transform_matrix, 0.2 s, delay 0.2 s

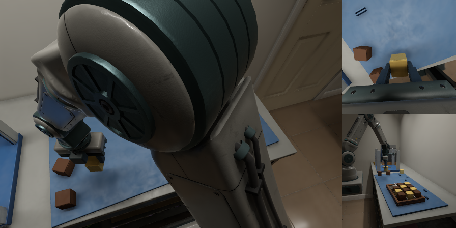R 411 278 140, 0 0 -100, -27 -96 0, 39. Base. Camera 130 134 696, 54 -18 -82, -31 -95 1
matrix: 0.962 -0.273 0.000 0.411 -0.273 -0.962 0.000 0.278 0.000 0.000 -1.000 0.140; gripper: 0.039
base: 0.000 0.000 0.000

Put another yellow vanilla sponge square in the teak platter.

matrix: 0.983 -0.186 -0.001 0.412 -0.186 -0.983 0.001 0.179 -0.001 -0.001 -1.000 0.140; gripper: 0.036
